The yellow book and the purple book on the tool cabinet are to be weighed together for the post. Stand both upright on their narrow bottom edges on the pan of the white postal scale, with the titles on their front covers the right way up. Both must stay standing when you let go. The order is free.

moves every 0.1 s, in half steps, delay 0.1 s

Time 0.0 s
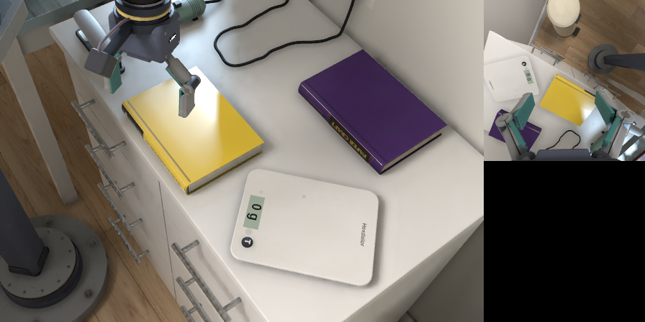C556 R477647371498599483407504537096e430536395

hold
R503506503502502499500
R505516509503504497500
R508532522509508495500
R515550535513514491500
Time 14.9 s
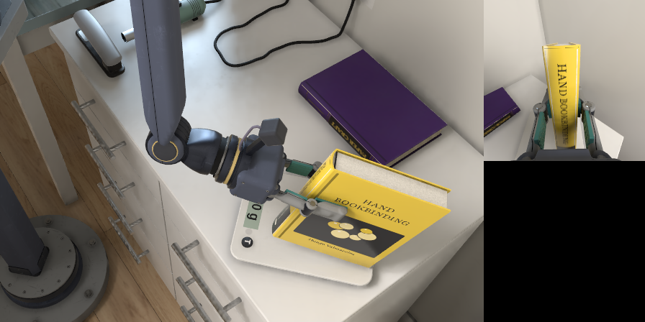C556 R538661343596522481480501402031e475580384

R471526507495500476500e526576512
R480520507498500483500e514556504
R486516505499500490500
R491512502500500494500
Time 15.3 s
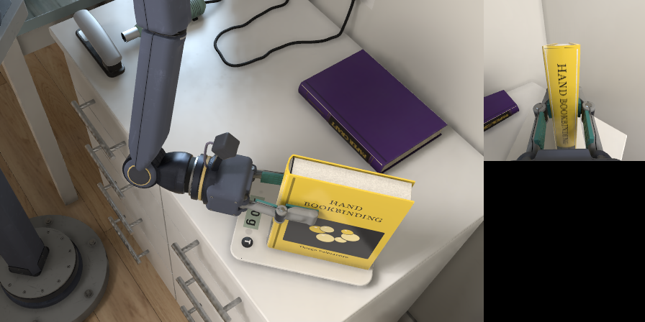C556 R531666345598502480480500402031e481597386

R496508501
R496508501502500499500
hold
hold
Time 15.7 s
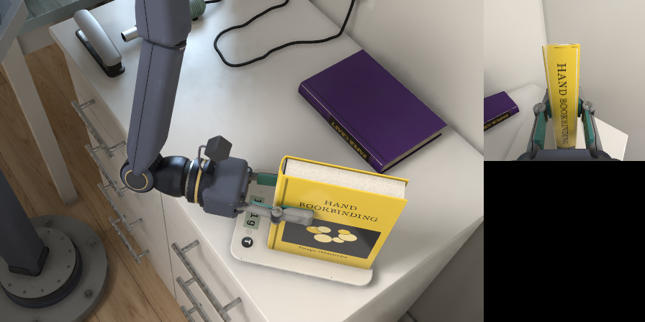C556 R530667345598499480480500402031e482599386

R500500500500500500500
hold
hold
hold
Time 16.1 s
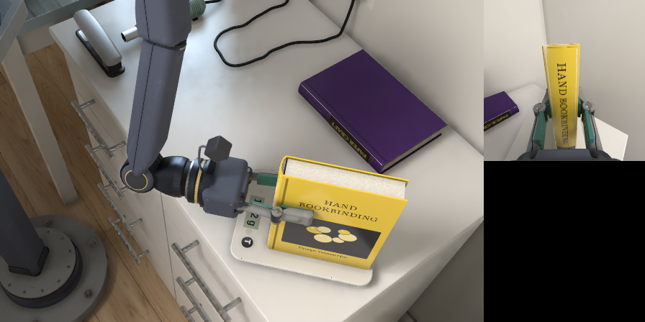C556 R530667345598499480480500402031e482599386

R500500500500500500522
hold
hold
hold
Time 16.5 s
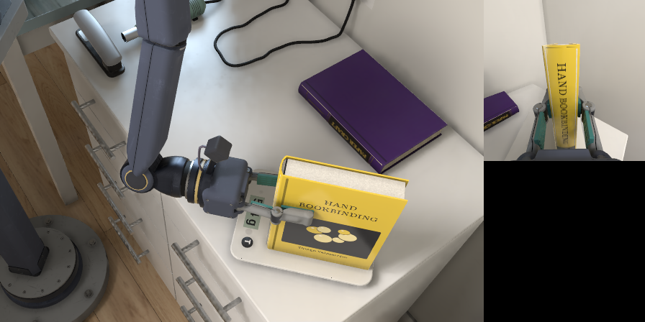C556 R530667345598499480480500402031e482599386

hold
hold
hold
hold
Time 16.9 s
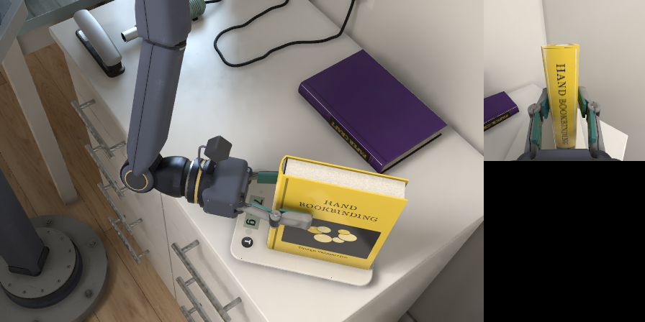C556 R530667345598499480480500402048e482599386

hold
hold
R487504503
R474506507
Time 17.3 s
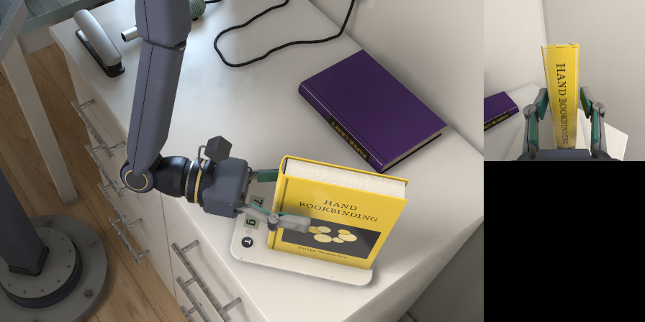C556 R530667345598499480480500402054e482599386

R457504508501500502500
R441498512
R429496517504498505500
R429498522505496512505
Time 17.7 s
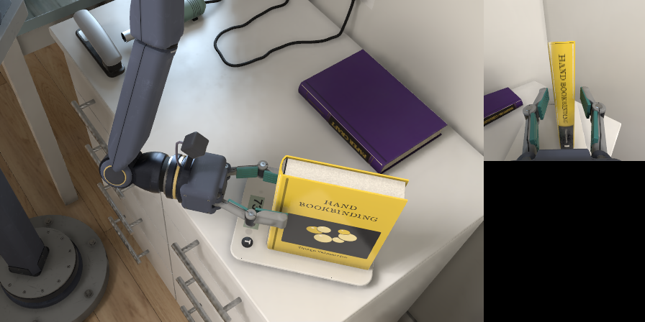C556 R521668347598500480480501402054e482600386

R451508538514490525500e496468514
R478520557524484540511
R499528575527478546500
R512534590524474546518
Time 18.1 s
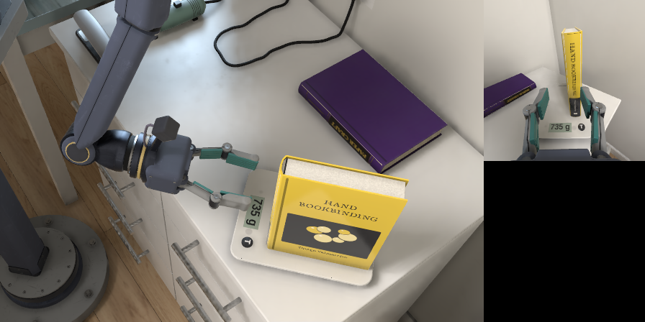C556 R510669356597520488486508401054e481593389

R528536595520472541500
R544534589516472534516
R558530582511474530500
R569526573507474526507
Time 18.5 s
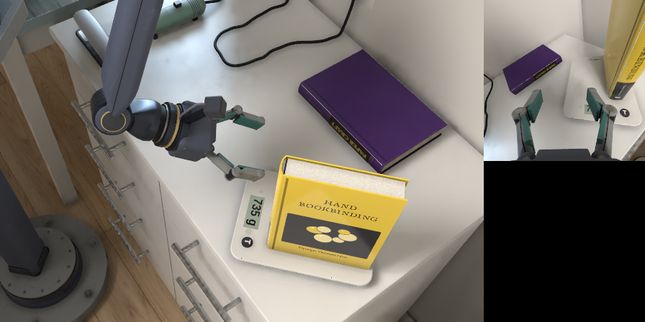C556 R516677376586549513502522402077e479584402

R579520563504476523500
R584516557499480520510
R584514554495482518500
R586514553493484517508
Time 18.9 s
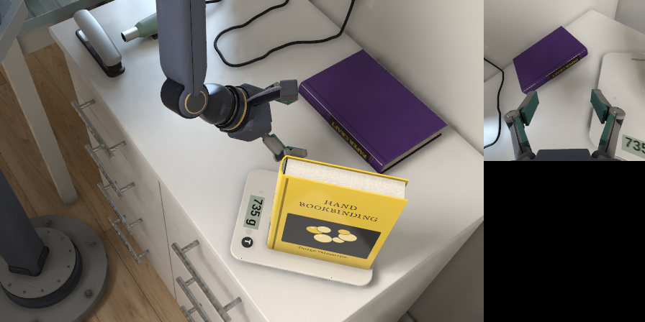C556 R533682390573563528515526405087e478582409

R587512551489486515500
R587512554485488513500
R584514557481490511500
R580516558479490510500
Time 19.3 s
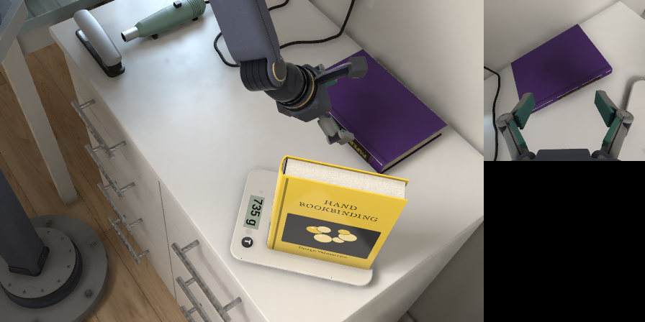C556 R552685402561573531523520405095e480587414

R573520556477492510500
R559524549475492511500
R536524532479494510500
R517520514485498508500
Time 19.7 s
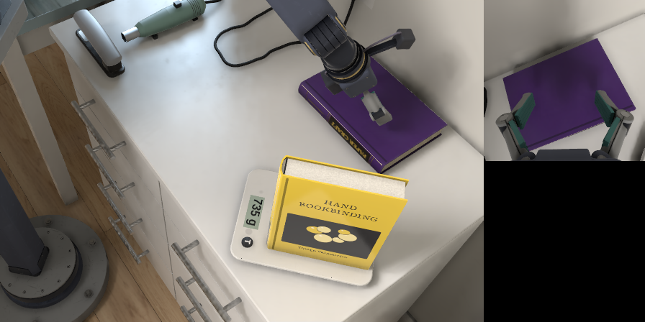C556 R568690414552583521529506404095e481599422

R505512503493500504500
hold
R500502500
hold
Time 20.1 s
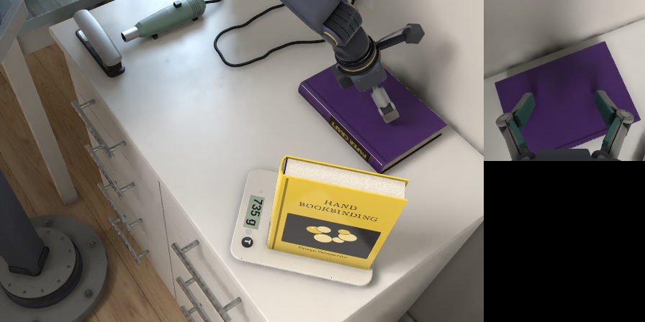C556 R571692416549586516530500405095e481605425

R500504500
R500516500
R502530499
R502528499
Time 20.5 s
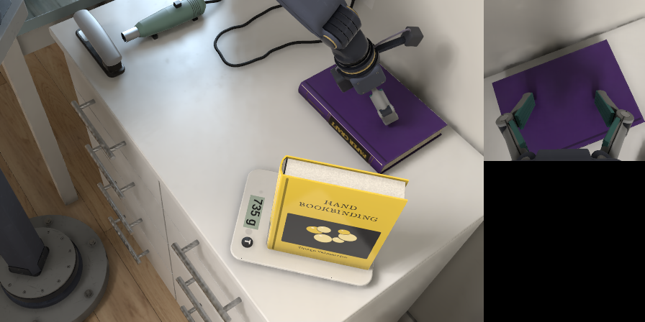C556 R571695416549586516530500405095e481606424

R500520500
R498522501
R498520501
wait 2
R493520498
R485520498500502503500
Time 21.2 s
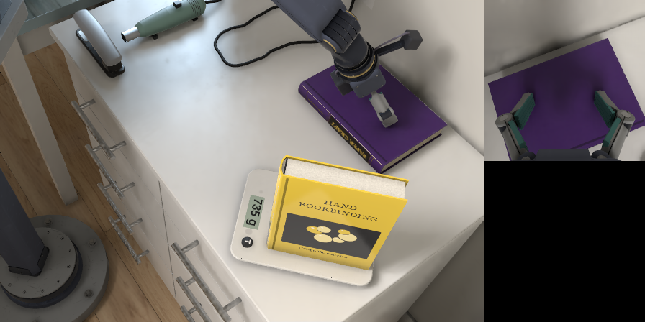C556 R571695416549586516530500405096e482608424

R468520494498508507500
R452520491497512508500
R439520494498514510500
R428520497498516513500
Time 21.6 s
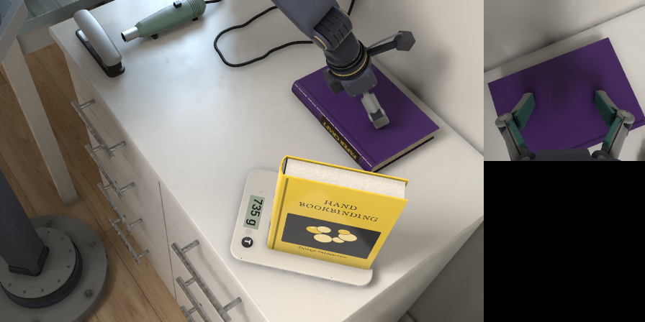C556 R566695415548587512525500403096e480604427

R423520503498516513500
R420520509499516511500
R417520511499514511500
R417520514501510510500
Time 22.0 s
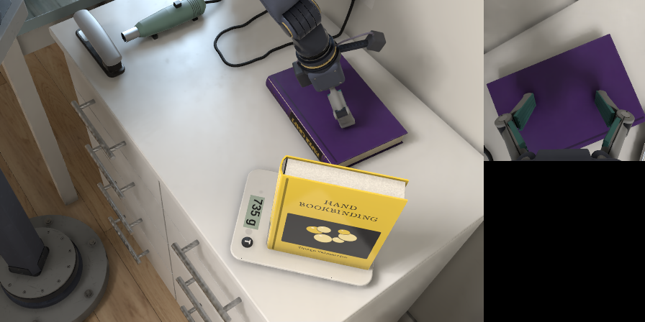C556 R552696415544590505513499401096e476594434

R420520514501508510500
R420520514501506510500
R417520511501502510500e482482521
R417520506502498509500e481490524
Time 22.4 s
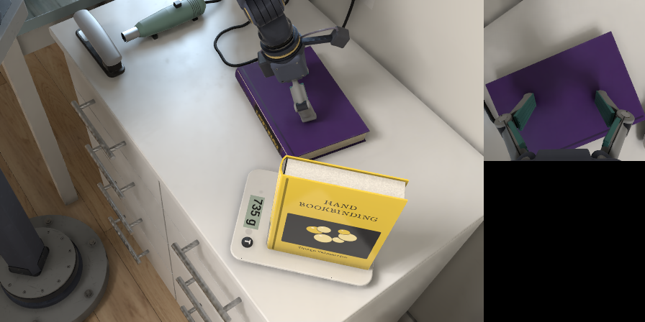C556 R536696418540591502507499400096e471586438

R419520499501496507500
R420520493501494507500
R419518486500490506500
R421518479501488504500
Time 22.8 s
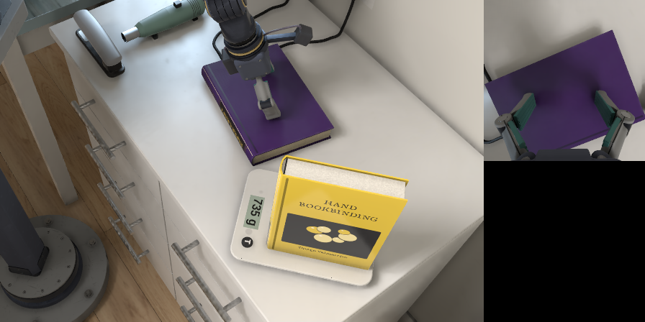C556 R520696417537593503509500400096e467582444

R424518471500486506500
R427518465498484507500
R430518460497482505500
R434518454498482504500
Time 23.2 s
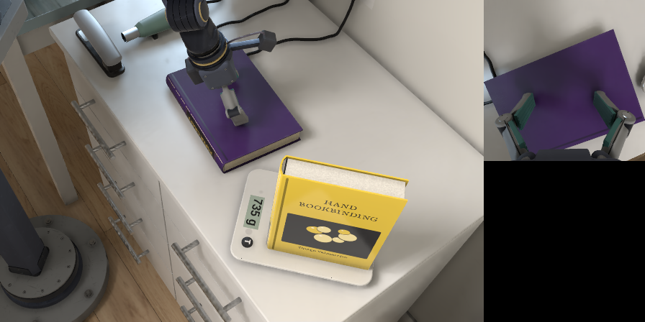C556 R506696412535593508520501402096e465582447

R435518450495482504500
R437518446495480504500
R440518444495478504500e527546485
R443518444494480502500
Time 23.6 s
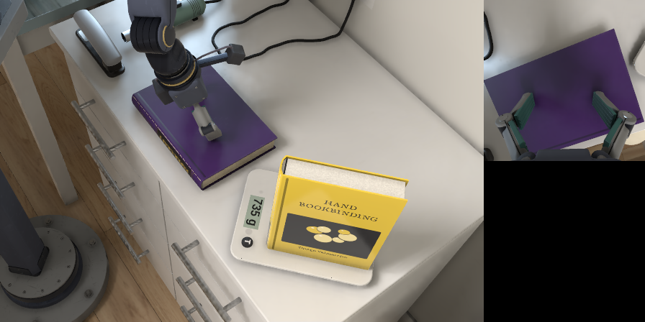C556 R493696403532594514533502406096e469586443

R446518444494480502500
R450518443494480502500
R457518450494484502500
R466518461494486502500
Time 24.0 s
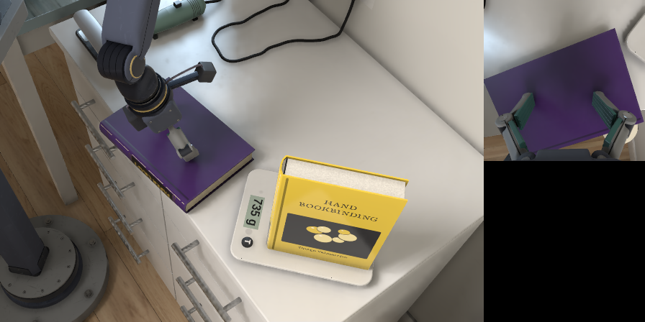C556 R482696392529594518547502412096e475593436

R475518471496490501500
R483516480494494500500
R491512489
R497506497
